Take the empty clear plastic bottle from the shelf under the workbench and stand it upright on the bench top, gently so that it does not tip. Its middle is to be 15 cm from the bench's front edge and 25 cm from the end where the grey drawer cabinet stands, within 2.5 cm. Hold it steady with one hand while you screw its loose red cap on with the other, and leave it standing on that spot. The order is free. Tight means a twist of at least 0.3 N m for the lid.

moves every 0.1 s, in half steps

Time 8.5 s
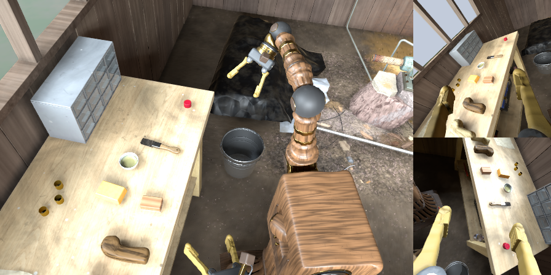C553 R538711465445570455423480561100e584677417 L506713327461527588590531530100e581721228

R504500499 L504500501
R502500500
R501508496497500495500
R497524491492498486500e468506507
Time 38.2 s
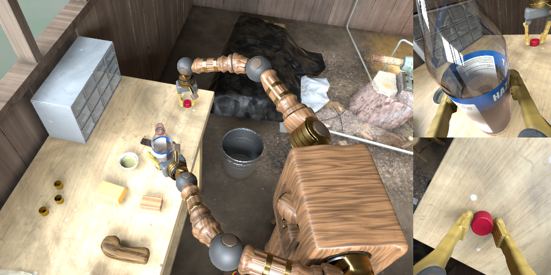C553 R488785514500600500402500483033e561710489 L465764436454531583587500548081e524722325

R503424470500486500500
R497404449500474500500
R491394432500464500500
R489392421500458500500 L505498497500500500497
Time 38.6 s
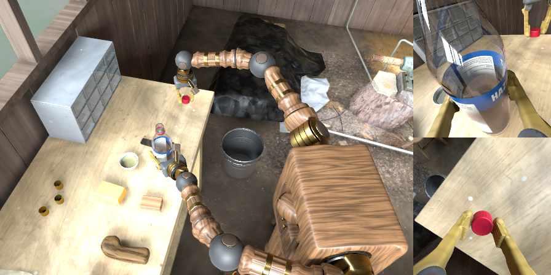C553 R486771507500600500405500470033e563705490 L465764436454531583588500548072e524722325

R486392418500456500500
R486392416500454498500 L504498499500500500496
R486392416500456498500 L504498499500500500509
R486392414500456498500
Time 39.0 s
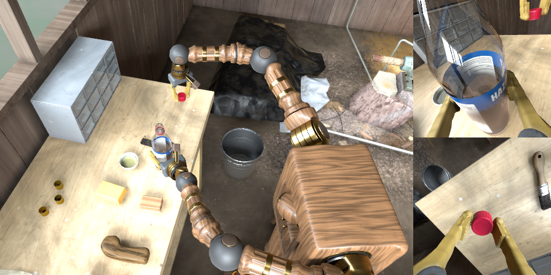C553 R482752493500600500416500446033e562697487 L465764436454531583588500548070e524722325

R486394414500456500500
R484394414500454500500
R485398412500454500500
R483400410500454500500
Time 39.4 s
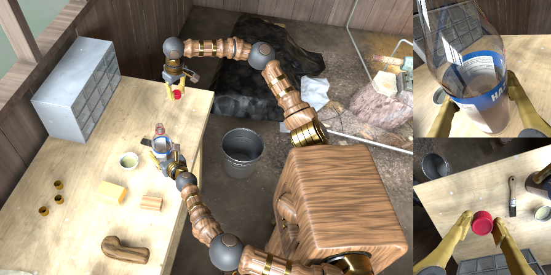C553 R479734478499600501434500425033e558688481 L465764436454531583588500548072e524722325

R481414399498456500500
R478430389498456498500
R474452380500456498500
R473472374500456500500
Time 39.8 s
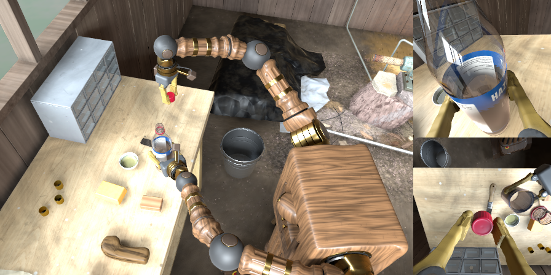C553 R474721460500600501456501410033e552681472 L465764436454531583588500548072e524722325

R471490371500456502500
R474502376498458502500
R479506397498464500500
R485506422498472500500
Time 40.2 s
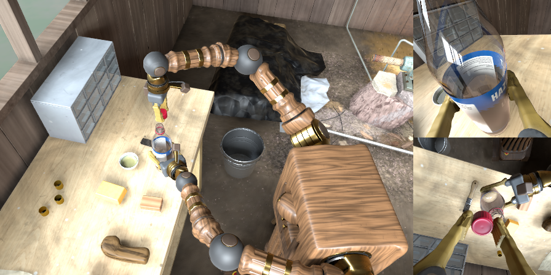C553 R469721439500600501480501402033e544678463 L465764436454531583588500548072e524722325

R494504454
hold
hold
hold
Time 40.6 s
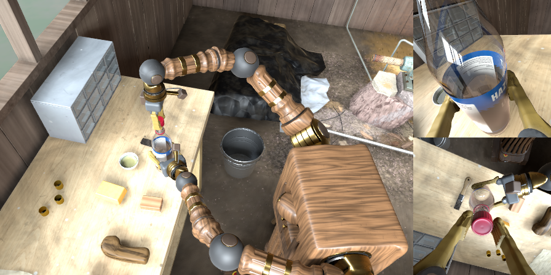C553 R467721433500600500487500401033e542678460 L465764436454531583588500548072e524722325

hold
hold
hold
R508498501
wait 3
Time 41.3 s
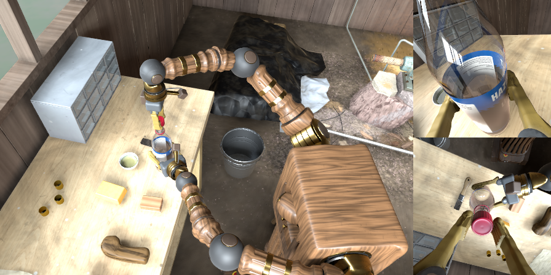C553 R468721433500600500487500401033e542678460 L465764436454531583588500548072e524722325

R504508501
R502518500
R502526500e468516472
R502526500
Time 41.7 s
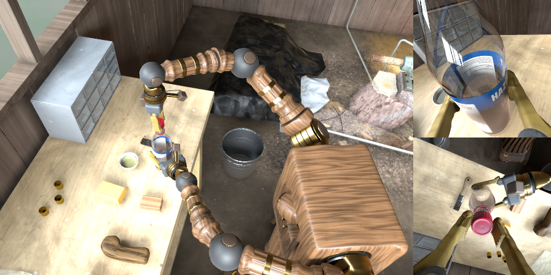C553 R467724433500600500487500401033e542679460 L465764436454531583588500548072e524722325

R504522501
R506520501
R506518501
R504516501500506500500
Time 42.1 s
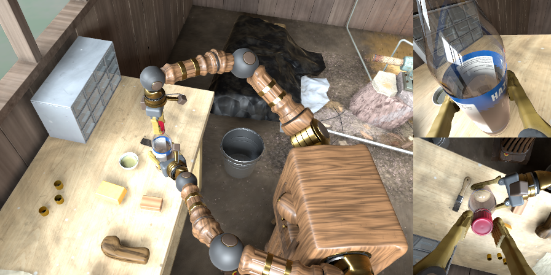C553 R467728433500600500487500401033e542679461 L465764436454531583588500548072e524722325

R506510501502546500500
R506504499502590500500
R506502499500622502500
R504502501500634502500
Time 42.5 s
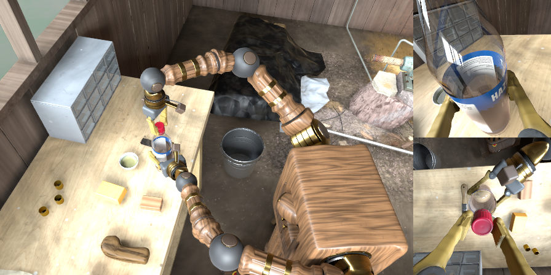C553 R467729433500600500440500420033e542678460 L465764436454531583588500548072e524723325

R504502501500638502500
R504502501500640502500
R504502499500640502500e475492457
R504502501500640502500 L507498497
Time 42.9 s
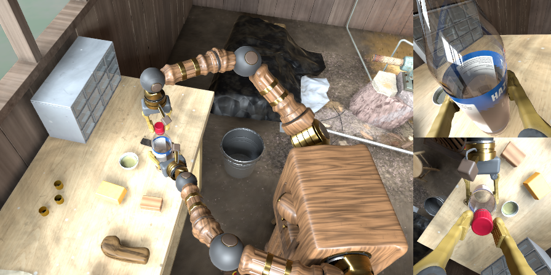C553 R467729433500600500401500490033e543675458 L465764436454531583588500548072e524722325

R504502499500640502500
R504502501500642502500
R504502501500642502500
R504502501502640502500
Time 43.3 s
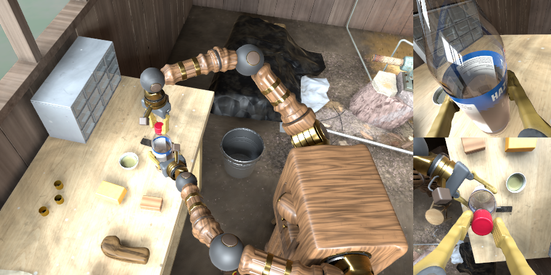C553 R467729433500600500425501567033e544671455 L465764436454531583588500548072e524722325

R504502501502640502500e472494453
R504502501502640502500
R504502501502640502500
R504502501502640502500e468508460
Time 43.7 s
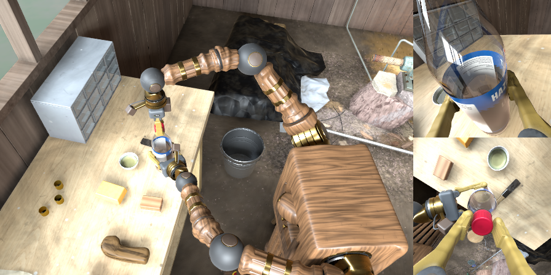C553 R467729433500600500498500600033e545667451 L465764436454531583588500548072e524722325

R504502501502642502500
R504502503502642502500e466520474
R504502503502640500500e463524479
R504502503500640500500e463524481
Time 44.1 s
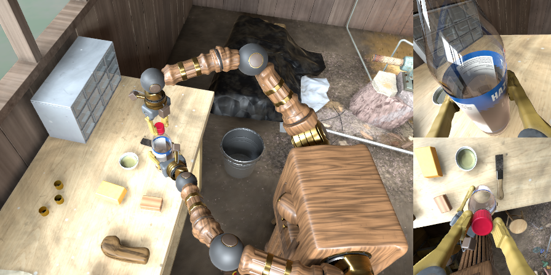C553 R467729433500600500573500569033e546666449 L465764436454531583588499548072e524722325

R504502503500640500500e463524481
R504502501502640500500e465524478
R504502501502640500500e465526480
R504502501502634500500e466530486
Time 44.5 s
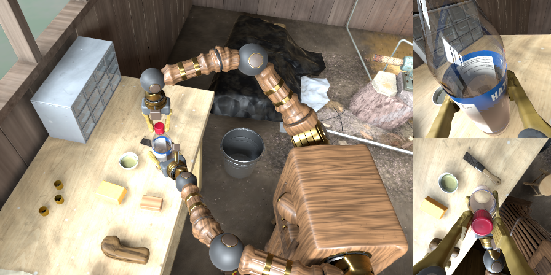C553 R467729433500600500600500493033e545666449 L465764436454531583588500548072e524722325

R506502501500596502500
R506500501500552502500
hold
hold
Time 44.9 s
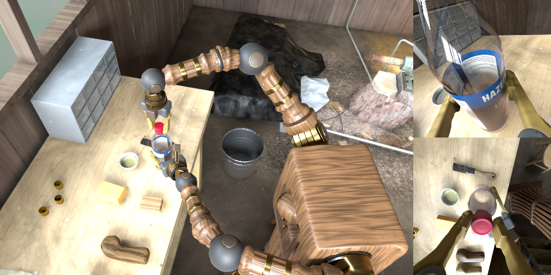C553 R467729433499600500593501464033e546666450 L466764436455531584588500547071e524723325

hold
hold
L502500498500498500495
hold
hold
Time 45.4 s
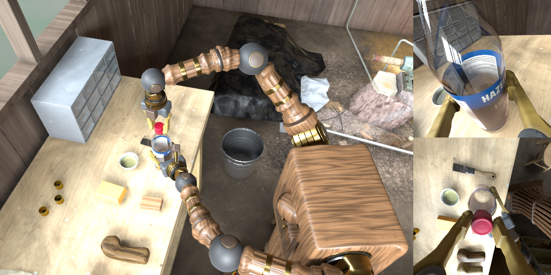C553 R467729433499600500593501463033e546666450 L465764436455530584588500547071e524723325

hold
R506502499500522498500
R506502499500560498500
R506502499498574498500
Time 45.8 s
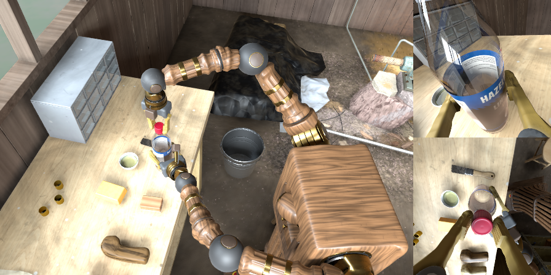C553 R467729433499600500589501454033e546666449 L466764436456530585589500546069e524723325

R506502501500558500500 L503500496498494500496
L501498496498494498508
hold
hold
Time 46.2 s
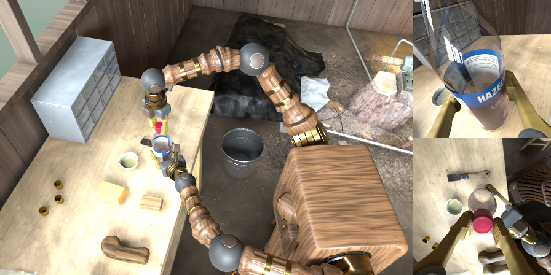C553 R467729433499600501576502435032e546664447 L466764436456531584589500546069e524723325

R506502499498506498500 L503498496
hold
hold
hold
L502498498500496500517
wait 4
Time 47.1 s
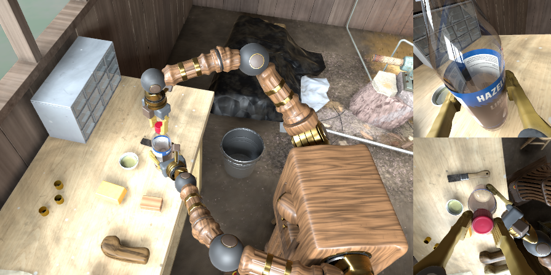C553 R467729433499600501575502434032e546664447 L466764436456531584589500546069e524722325

hold
hold
L506500499500498500500
R506492501 L510500490500498500514
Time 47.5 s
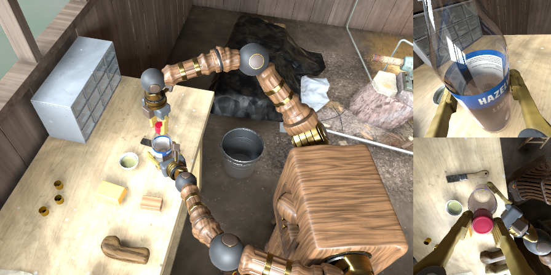C553 R467729433499600500574501433032e546664447 L465764436455531583588500548086e524722325

R508474503 L516498476496500499500
R507454519 L526496456492500497500
R507444544 L540492434489500494500
R507454576 L549488415487500492500
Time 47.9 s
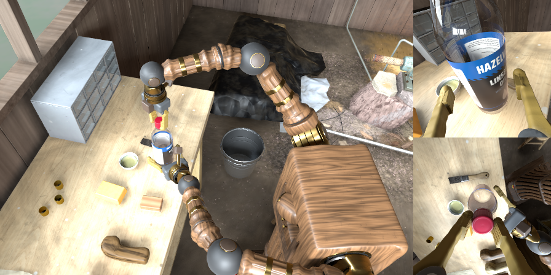C553 R467724436500600500574500433032e547664448 L468764430455534582588500548100e522717319

R508472605 L555480406483500491500
R510488621 L555472404483500491500
R510496630 L555464406483500491500
R510498632 L548464419485500491500
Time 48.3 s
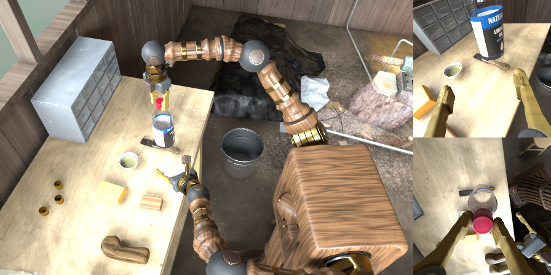C553 R467720455500600499574500433032e548668455 L477759414456544579587500548100e522701305

R510500630 L537468435487500494500
R511502624 L525480458491500494500
R513508614 L516488478
R513520588502500498500
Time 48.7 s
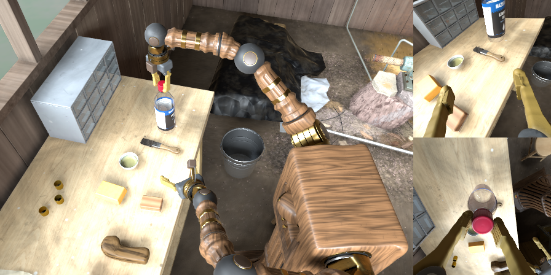C553 R467720477500600499574500433032e545675460 L482755405458549576587500549100e525690300

R511540555
R510548524
R511544506
R514530500
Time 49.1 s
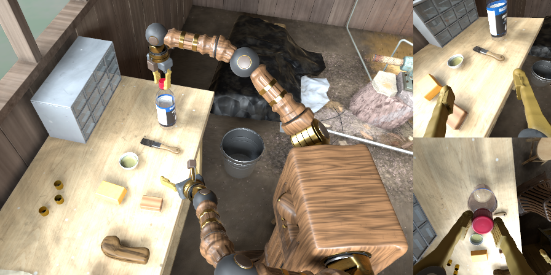C553 R467727484501600500574499433032e543680463 L482755405458550576587500548100e526689300

hold
hold
hold
hold
R511500498500502500514
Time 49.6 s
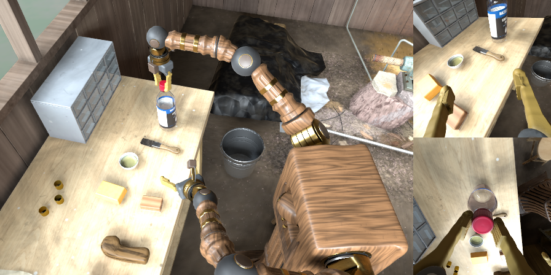C553 R467729484501600500574500433032e544680464 L482755405458550576588500548100e526689300

hold
hold
hold
R513492496502500502524
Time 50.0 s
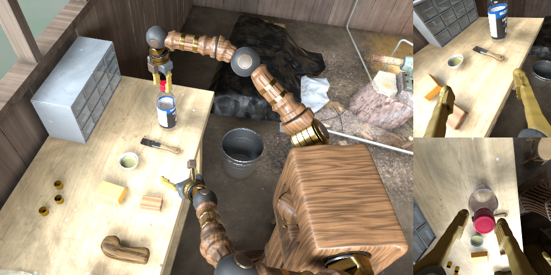C553 R467729485501600500574499433046e543680463 L482755405458550576588500548100e526689300

R514478498503500505500
R514458498505500509500
R517436497508500514500
R526424490509500518500
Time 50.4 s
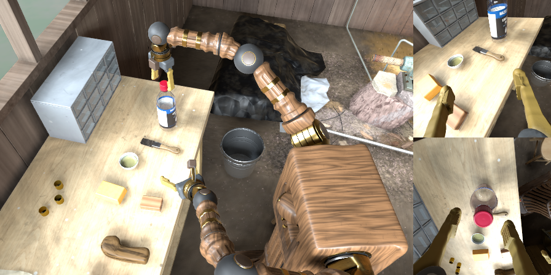C553 R467724485496600502574504433070e546676464 L482755405458550576588500548100e526689300

R540424482512500522500
R546436477513500520500
R544452479509500518500
R533470485506500511500
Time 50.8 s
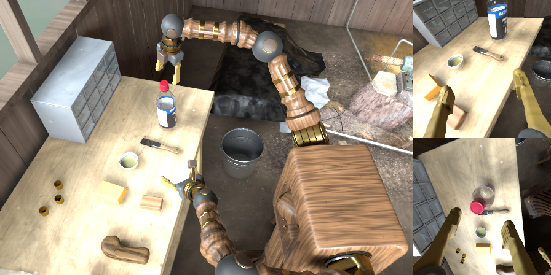C553 R473712481484598509573518434070e561667467 L482755405458550576588500548100e526689300

R520486491
hold
hold
hold
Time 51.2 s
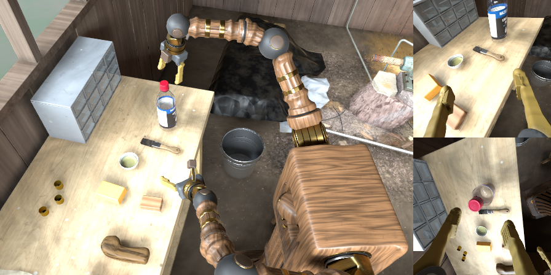C553 R474711480482598510572520434070e564666467 L482755405458550576588500548100e526689300

hold
hold
hold
hold
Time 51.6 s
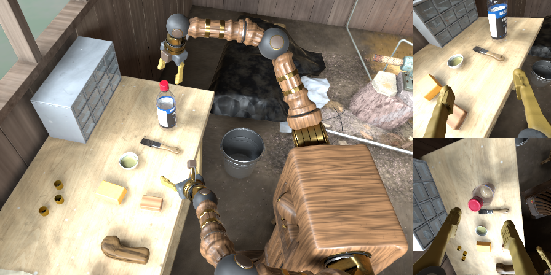C553 R474711480482598510572520434070e564666467 L482755405458550576588500548100e526689300

hold
hold
hold
hold
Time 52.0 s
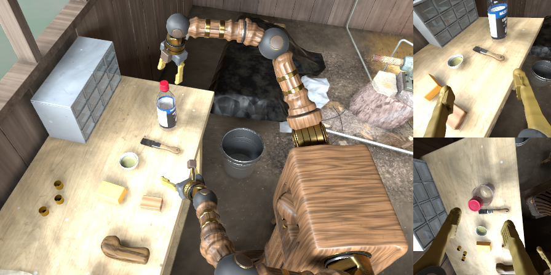C553 R474711480482598510572520434070e564666467 L482755405458550576588500548100e526689300

done
